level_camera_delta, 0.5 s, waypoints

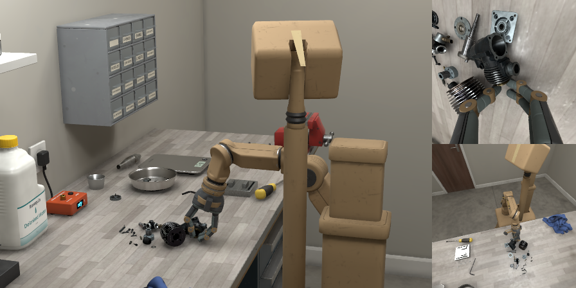R -56 706 1693, -31 95 7, 95 32 -6, 7, tips 0 -11 122, 10 10 123, -10 10 123. Camera 728, 0 27 96, 100 1 0

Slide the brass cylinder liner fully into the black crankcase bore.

R498499505500499501501t500500500i500500500m500500500
